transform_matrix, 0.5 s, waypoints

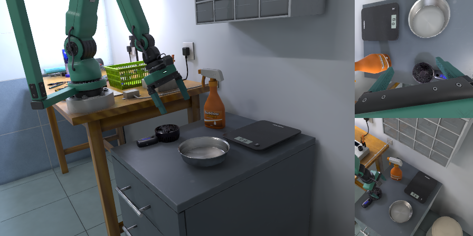R 338 -57 139, 39 -7 -92, -50 -85 -15, 110. Camera 535 -924 383, -21 93 -32, 98 19 -8
matrix: 0.774 -0.498 0.390 0.338 -0.516 -0.854 -0.066 -0.057 0.366 -0.151 -0.918 0.139; gripper: 0.110

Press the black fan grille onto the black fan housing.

matrix: 0.765 -0.499 0.407 0.340 -0.518 -0.853 -0.072 -0.058 0.383 -0.156 -0.911 0.143
